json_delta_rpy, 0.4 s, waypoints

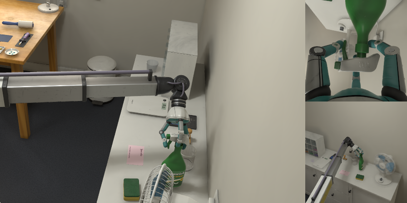R 781 -593 1068, -49 -60 -63, 58 -77 27, 52, tips 0 -43 147, 37 19 147, -16 9 145. Camera -68 -1303 2077, 56 58 -60, 77 -63 11

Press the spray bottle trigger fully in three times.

{"arm": {"position": {"x": 0.6, "y": -0.4, "z": 54.0}, "rotation": {"roll": -1.3, "pitch": 1.0, "yaw": 0.0}, "grip": 0.27, "thumb": {"thumb_x": 0.0, "thumb_y": 7.0, "thumb_z": -1.0}, "index": {"index_x": -11.1, "index_y": -4.2, "index_z": -2.2}, "middle": {"middle_x": -0.5, "middle_y": 0.8, "middle_z": 0.2}}}
